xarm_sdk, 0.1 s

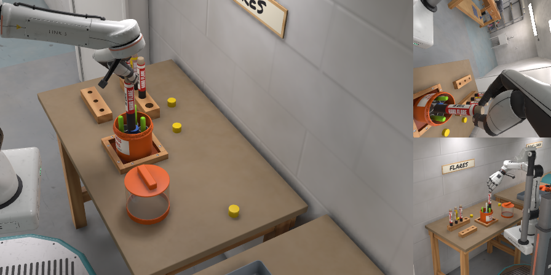R 479 150 328, 42 33 -85, -62 79 0, 8, tips 22 46 176, 22 87 178, 10 64 89, -14 61 80, -31 60 72. Camera 409 -1142 1192, 18 74 -65, 98 -20 5
arm.set_servo_cartesian([478.7, 149.9, 328.3, -179.9, 32.2, -141.7])
arm.set_gripper_position(51)
arm.move_thumb(21.8, 46.1, 176.4)
arm.move_index(21.9, 86.8, 177.9)
arm.move_middle(9.6, 64.4, 89.2)
arm.move_ring(-14.3, 61.1, 79.6)
arm.move_little(-31.4, 59.6, 72.4)

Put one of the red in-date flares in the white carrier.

arm.set_servo_cartesian([478.7, 149.1, 314.7, -179.7, 32.2, -141.6])
arm.set_gripper_position(0)
arm.move_thumb(22.7, 57.4, 173.4)
arm.move_index(23.7, 77.2, 175.2)
arm.move_middle(9.5, 64.5, 89.3)
arm.move_ring(-14.5, 61.4, 79.1)
arm.move_little(-30.4, 58.7, 72.8)
